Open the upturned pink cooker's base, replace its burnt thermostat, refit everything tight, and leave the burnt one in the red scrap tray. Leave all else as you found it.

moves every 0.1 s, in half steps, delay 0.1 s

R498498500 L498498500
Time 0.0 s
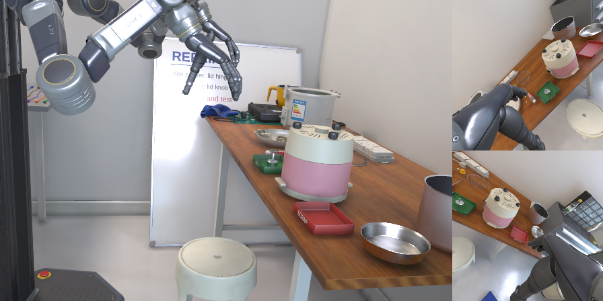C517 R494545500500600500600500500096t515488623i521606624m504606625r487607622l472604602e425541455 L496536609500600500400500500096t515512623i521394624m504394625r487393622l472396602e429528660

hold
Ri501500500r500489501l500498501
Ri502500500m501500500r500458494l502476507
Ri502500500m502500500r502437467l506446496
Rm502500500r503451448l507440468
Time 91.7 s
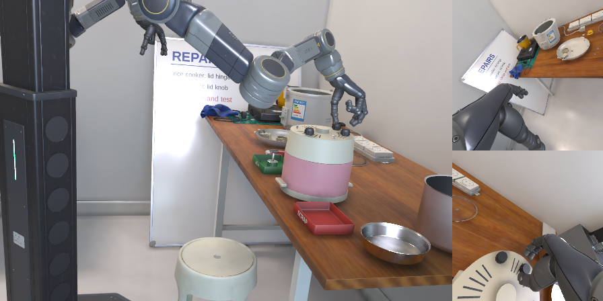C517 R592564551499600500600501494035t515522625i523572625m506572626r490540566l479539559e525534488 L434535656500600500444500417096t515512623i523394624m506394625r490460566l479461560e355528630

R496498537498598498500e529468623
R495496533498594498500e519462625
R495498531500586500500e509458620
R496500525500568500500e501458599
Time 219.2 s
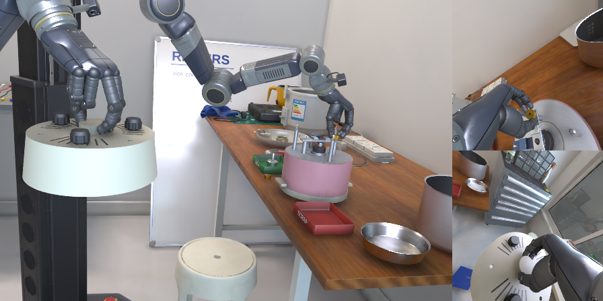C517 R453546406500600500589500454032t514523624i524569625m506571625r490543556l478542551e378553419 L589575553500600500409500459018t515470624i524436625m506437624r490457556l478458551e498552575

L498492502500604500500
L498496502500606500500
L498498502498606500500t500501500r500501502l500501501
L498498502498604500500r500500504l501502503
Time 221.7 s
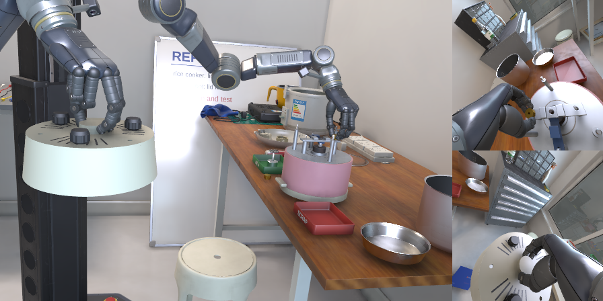C517 R453546406500600500589500454032t514523624i524569625m506571625r490543556l478542551e378553419 L589576553500600501436499577015t515468624i523437625m506438625r490460560l479461554e503541587

L498500498500394498500e463540485
L498500498500396498500
L498498500500394500500t500488496r500499499l500499499
L500498500500392500500
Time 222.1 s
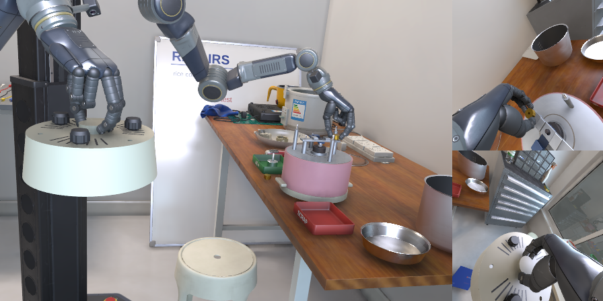C517 R453546406500600500589500454032t514523624i524569625m506571625r490543556l478542551e379553419 L588576553500600500400500509015t515468624i523438625m506438625r490459557l479460552e494550584

L500498500502402500500
L498498502502422500500r499499499l500499499e535488466
L498498502500450500500
hold
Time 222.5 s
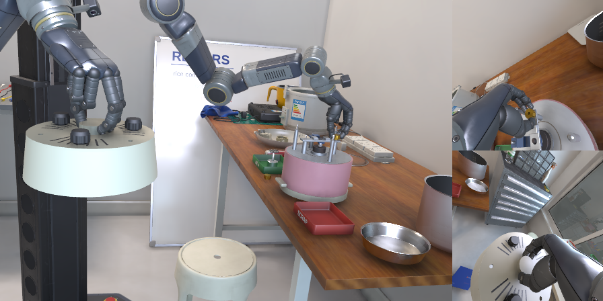C517 R453546406500600500589500454032t514523624i524569625m506571625r490543556l478542551e379553419 L589576553500600500415500447015t514468624i523438625m506438625r490458556l478458551e499551575

L498498502500496500500
Lt502490497i500504499m500507498r500499499
Lt501492498i500503499m500506498
L498498502500502500500t500496499i500501500m500503499
L498498502500506500500t499500500i499500500m500500499r500501501
L498498502500518500500t500501500i499498500m500498500
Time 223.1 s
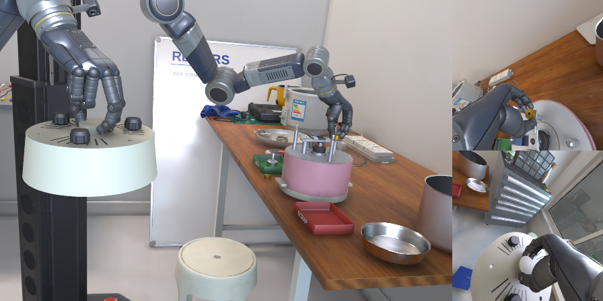C517 R453546406500600500589500454032t514523624i524569625m506571625r490543556l478542551e378553419 L589576553500600500417500444016t514469624i524438625m506438625r490457556l478458551e501550574

L498496502500534500500
L498492502500560500500i500499500
L498488502500588500500e475498544
L498490502500604500500i500501500e481488549
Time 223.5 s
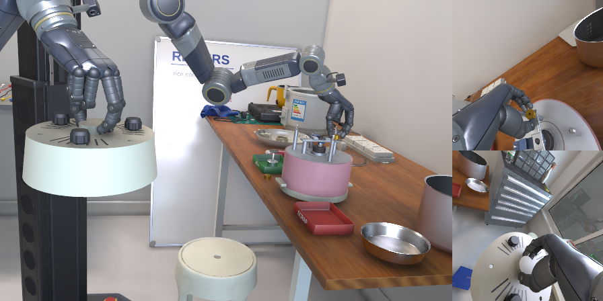C517 R453546406500600500589500454032t514523624i524569625m506571625r490543556l478542551e378553419 L589575553500600500405500468020t514471624i523436625m506436625r490458556l478458551e498551577

L498494502498606500500e495478543
L498498500498604500500i501500500m500499500r500500502l500501501
L498498500498604500500t500501500l501502502
L498498500498606500500
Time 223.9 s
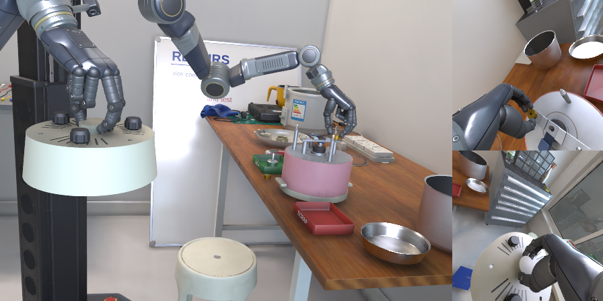C517 R453546406500600500589500454032t514523624i524569625m506571625r490543556l478542551e379553419 L589574553499600501410499543019t514470624i523436625m506436625r490458557l478458551e496547587

L498498500498608500500r500500501
L498500500498600500500r500501502l500500501
L498506500498582498500r500500502l500500503
L498508498498554498500i499500500r500500502l500500502
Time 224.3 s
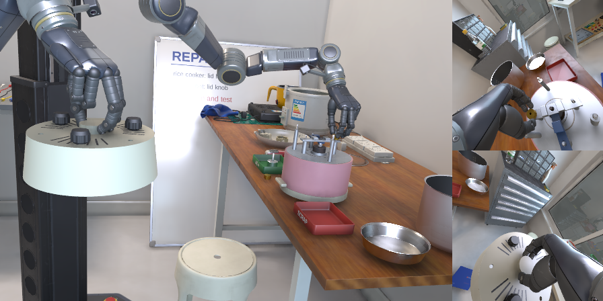C517 R453546406500600500589500454032t514523624i524569625m506571625r490543556l478542551e378553419 L589575553499600501466499594021t514471624i524436625m506435625r490459559l478460553e509535586

L498504500500526500500r500500501
Lr500500502l500500502
hold
L496498501r500501501
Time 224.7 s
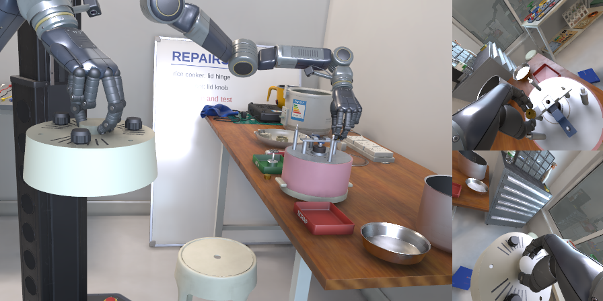C517 R453546406500600500589500455032t514523624i524569625m506571625r490543556l478542551e378553419 L589576553500600500491500600021t514471624i523436625m506435625r490459561l478460556e515529582

Lr500501501
Ll501500500
Lt501496500i501504500m501505500r500500503l501501503
Lr500500503
Lt501500500i500499500m501500500
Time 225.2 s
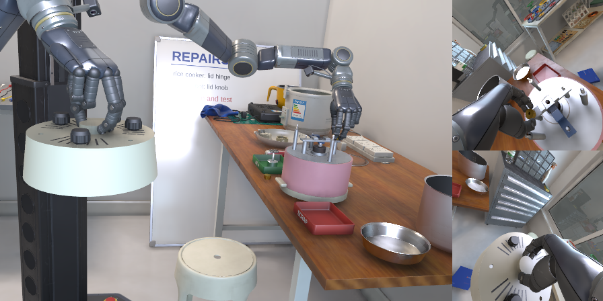C517 R453546406500600500589500454032t514523624i524569625m506571625r490543556l478542551e378553419 L589576553500600500491500600018t515470624i524437625m506437626r490460565l479461559e515529582

Lt501496498i499501499m499501498l500500499
Lt501490497i499504498m499504497r500500497l500500497
Lt501487496i499506498m499506497l501500497
L498498500500490500500t500493498i499504499m500503499r500500497l501499497
L496498501500468500500r500500497
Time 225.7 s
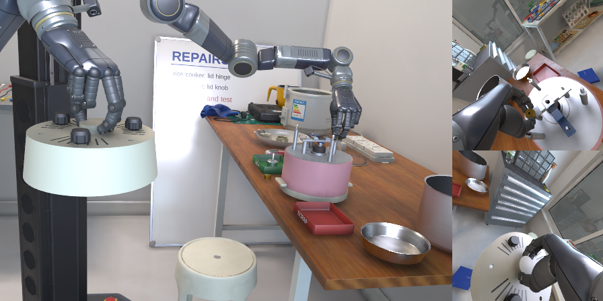C517 R453546406500600500589500454032t514523624i524569625m506571625r490543556l478542551e378553419 L589576553500600500490500599015t515468623i524438625m506438624r490460563l479461557e515529582

L496498503502440498500l500500498e448550532
L496498501502414498500t501494499r500500497l500500498
L496498501500398498500
L498498500498394500500t501493499m500504499r500499497l500499498
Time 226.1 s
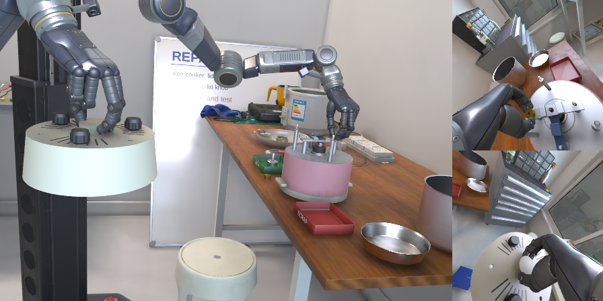C517 R453546406500600500589500454032t514523624i524569625m506571625r490543556l478542551e378553419 L589576553500600501443499582015t514468623i523437625m506437624r490460560l479460554e504539588

L498500498498394500500t502491498i499506499m500505499l500499498
L498500498500394500500t502490497i499507498m500506498r500499498
L498498500500394500500i499506498l500499499e493524471
L498500500502394500500r499499499l500499499
